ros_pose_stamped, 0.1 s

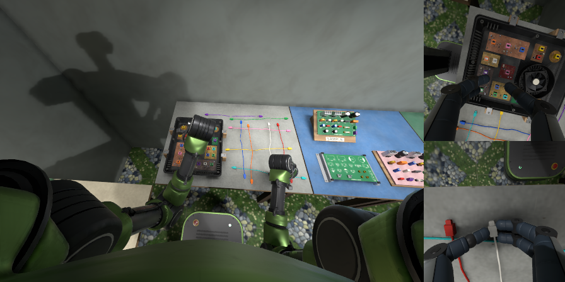R 366 -336 0, 1 -1 -100, -7 100 -1, 9, tips 0 -16 129, 12 11 131, -12 11 131. L 447 105 183, -3 17 -98, 99 16 0, 33, tips 0 26 145, 12 -16 146, -12 -31 146. Base. Camera 100 4 792, 52 3 -85, 6 -100 0
right_pose: {position: {x: 0.3661, y: -0.3363, z: 0.0003}, orientation: {x: -0.037, y: 0.999, z: -0.005, w: 0.003}}
right_gripper: {position: 0.0095}
right_thumb: {thumb_x: 0.0000, thumb_y: -0.0156, thumb_z: 0.1292}
right_index: {index_x: 0.0115, index_y: 0.0109, index_z: 0.1311}
right_middle: {middle_x: -0.0115, middle_y: 0.0110, middle_z: 0.1312}
left_pose: {position: {x: 0.4468, y: 0.1051, z: 0.1829}, orientation: {x: -0.646, y: -0.758, z: -0.056, w: 0.069}}
left_gripper: {position: 0.0328}
left_thumb: {thumb_x: 0.0000, thumb_y: 0.0260, thumb_z: 0.1454}
left_index: {index_x: 0.0115, index_y: -0.0164, index_z: 0.1465}
left_middle: {middle_x: -0.0115, middle_y: -0.0313, middle_z: 0.1465}
base: {forward: 0.0000, left: 0.0000, turn_left: 0.000}

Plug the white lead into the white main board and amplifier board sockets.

right_pose: {position: {x: 0.3652, y: -0.3347, z: -0.0033}, orientation: {x: -0.037, y: 0.999, z: -0.001, w: 0.001}}
right_gripper: {position: 0.0000}
right_thumb: {thumb_x: 0.0000, thumb_y: -0.0136, thumb_z: 0.1272}
right_index: {index_x: 0.0115, index_y: 0.0089, index_z: 0.1291}
right_middle: {middle_x: -0.0115, middle_y: 0.0090, middle_z: 0.1292}
left_pose: {position: {x: 0.4471, y: 0.1050, z: 0.1829}, orientation: {x: -0.646, y: -0.758, z: -0.056, w: 0.068}}
left_gripper: {position: 0.0326}
left_thumb: {thumb_x: 0.0000, thumb_y: 0.0260, thumb_z: 0.1453}
left_index: {index_x: 0.0115, index_y: -0.0169, index_z: 0.1469}
left_middle: {middle_x: -0.0115, middle_y: -0.0310, middle_z: 0.1464}
